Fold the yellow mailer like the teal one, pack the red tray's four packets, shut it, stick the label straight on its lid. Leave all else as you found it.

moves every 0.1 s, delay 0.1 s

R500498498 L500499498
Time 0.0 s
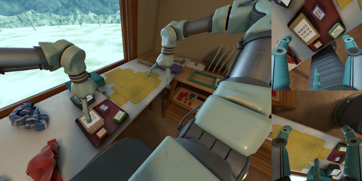C541 R540578370500600500424500435142t500418647i571541647m429541647e586501319 L447586321500600500576500565142t500582647i571459647m429459647e408515263 E460540

hold
R501499499500499501500
R503501500500498503500
R505504500500497505500
R506507501500496506500
R507510501500495508500
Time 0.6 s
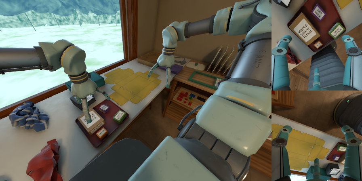C541 R541579370496600499425497433142t500418647i571541647m429541647e590504319 L447586321500600500576500565142t500582647i571459647m429459647e409515263 E460540

R507513501500493510500
R506516501500491512500
R503520501501488514500
R498524502502486516500e525546505
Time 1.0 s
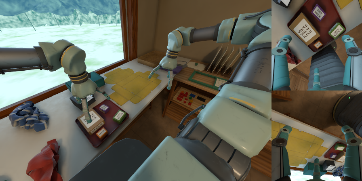C541 R543585371482598498434486426142t500418647i571541647m429541647e598513319 L447586321500600500576500565142t500582647i571459647m429459647e408515263 E460540

R491527501502484517500e524554508
R483530501503482518500e519559511
R474532500504479520500e513563514
R464533500506477521500e506564516
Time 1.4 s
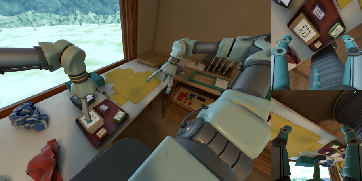C541 R537596372461592495455477414142t500418647i571541647m429541647e605532321 L447586321500600500576500565142t500582647i571459647m429459647e408515263 E460540

R453531498508474522500e497567521
R441527496510472522500
R429522494512470522500
R421516490514469522500e466560533
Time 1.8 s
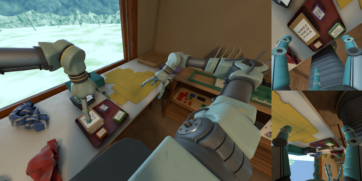C541 R518606372441580488492480402142t500418647i571541647m429541647e602554329 L447586321500600500576500565142t500582647i571459647m429459647e408515263 E460540

R418509487515468520500e457551534
R422502485515468517500e453537533
R433498484513470512500e450525532
R447495485512472506500e453514528
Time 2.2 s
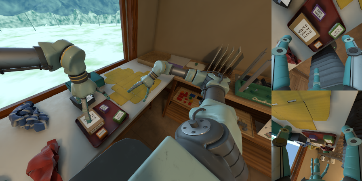C541 R491608367432569476532498405142t500418647i571541647m429541647e588569340 L447586321500600500576500565142t500582647i571459647m429459647e408515262 E460540

R458493487511474502500e456502525
R466491489510475499500e457494523
R471488491510477497500e458488521
R474486492511477496500e456485520
